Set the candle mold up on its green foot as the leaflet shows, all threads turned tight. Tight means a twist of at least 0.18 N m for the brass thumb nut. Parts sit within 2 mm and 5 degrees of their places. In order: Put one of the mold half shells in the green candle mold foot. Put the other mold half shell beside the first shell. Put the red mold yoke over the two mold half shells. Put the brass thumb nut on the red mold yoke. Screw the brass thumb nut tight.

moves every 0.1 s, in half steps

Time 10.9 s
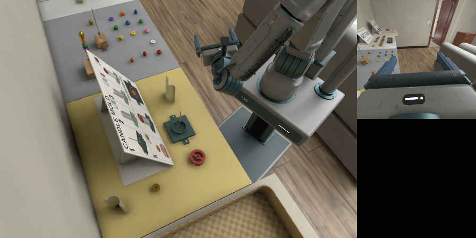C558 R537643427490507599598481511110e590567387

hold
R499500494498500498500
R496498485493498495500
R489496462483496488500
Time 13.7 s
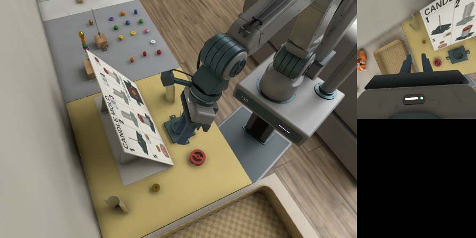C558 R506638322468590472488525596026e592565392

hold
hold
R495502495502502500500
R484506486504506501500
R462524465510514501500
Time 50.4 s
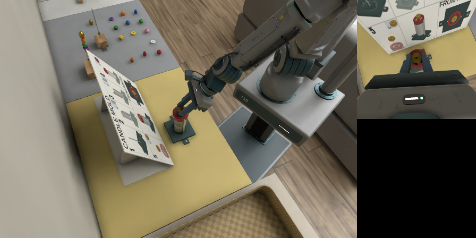C558 R510683372444582491484500599027e599567381

R500510500e500510472
R500508498e500508482
Re498506486
hold
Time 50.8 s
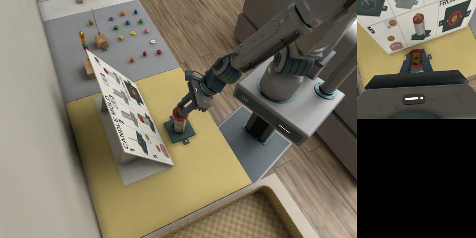C558 R510684372443582491484500599027e599568378

hold
hold
R500508500500504498500
R500508500500510498500
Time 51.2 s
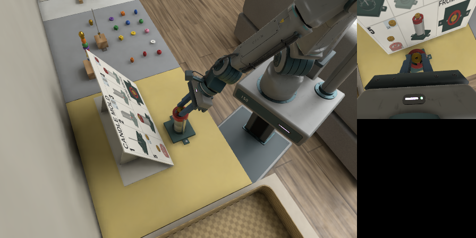C558 R510684372443582492486500599027e600568378

R500508500500526498500
R500508500500540498500
R500508500500552498500
R500508500498556498500
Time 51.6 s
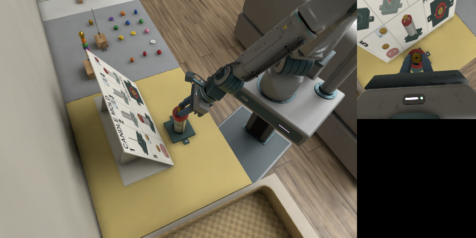C558 R510684373444582511518499598027e600569376

R500508500498558498500
R500506500498558498500
R500506500498554500500
R500506500498546500500
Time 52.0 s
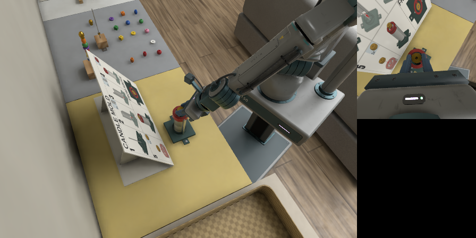C558 R510684373453582532555499583027e597571371

R500506500498532500500
R500506498498518500500
hold
hold
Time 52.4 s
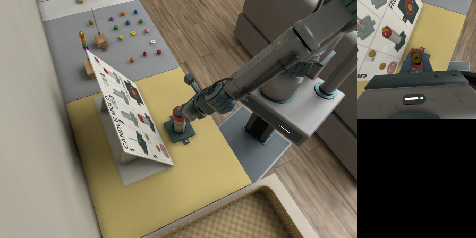C558 R510684373457582537565499576027e595573368

R500506498498500500523
hold
R500504500
hold
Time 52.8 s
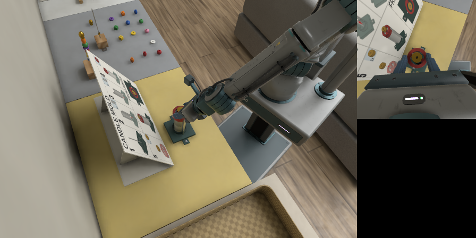C558 R510684373457582537565500576050e595574367

hold
R500496500
R500494500501498496500
R500490500500490488500
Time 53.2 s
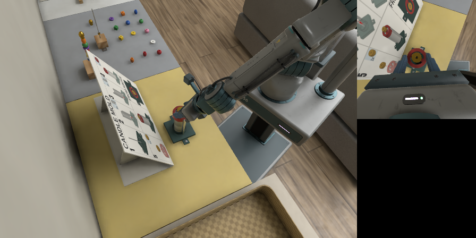C558 R510683373458583536563498577050e595573369

R500488500497482477500
R500490502494470469500
R500496500493462463500
R502500500489458460500
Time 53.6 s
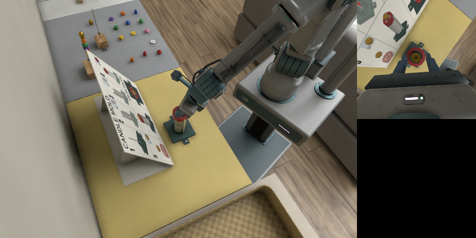C558 R510682373473593524542489590050e589569381

R502500498487458462500
R502498500484458466500
R502500498484458470500
R500500498485464476500
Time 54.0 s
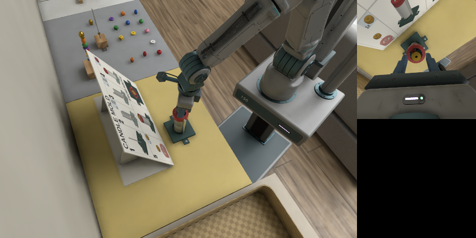C558 R511682373491599507511494599050e582568389

R500500500486472480500
R500500500490480487500
R502500500493488491500
R502500500497494496500
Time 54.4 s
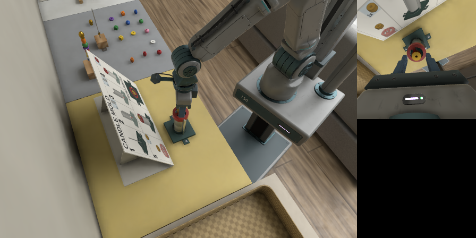C558 R511682372500600500498500600050e578569392

hold
hold
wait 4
R498506500
R496512499502500500500
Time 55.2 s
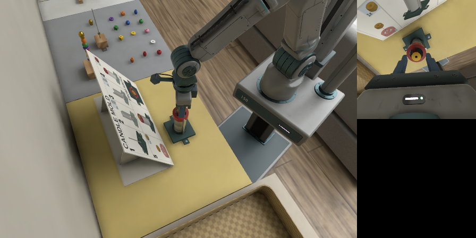C558 R511683373500600500497500600050e577569392

R496514499
R498510500
R500506500
hold
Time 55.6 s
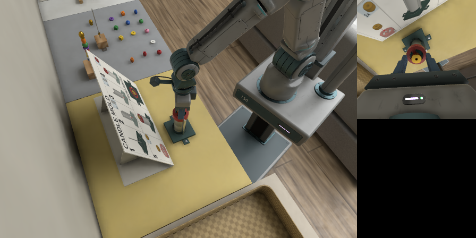C558 R510685372500600500497500600050e576570391

R500500500
R500500500500500500465
hold
hold
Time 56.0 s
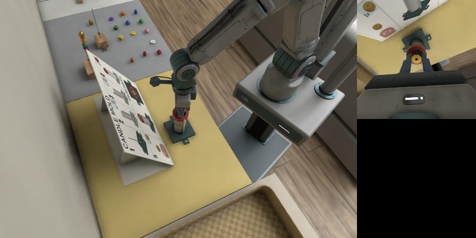C558 R510685372500600500497500600027e576570391

hold
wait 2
R500500500500510500500
R500500500500526500500
R500500500500558500500e508502485
